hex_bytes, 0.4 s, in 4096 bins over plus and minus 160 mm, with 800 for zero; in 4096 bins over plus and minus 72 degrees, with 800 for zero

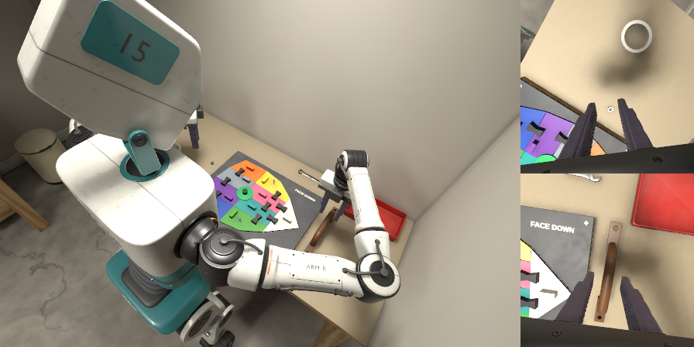R 277 778 491, 0 100 0, 82 0 -58, 44. L -217 745 783, 0 100 0, -13 0 99, 36. Base. Camera 882, 4 76 64, 100 -5 0

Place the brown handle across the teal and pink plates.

80C8189D280180181DA7E800800800800800800B8C800800800
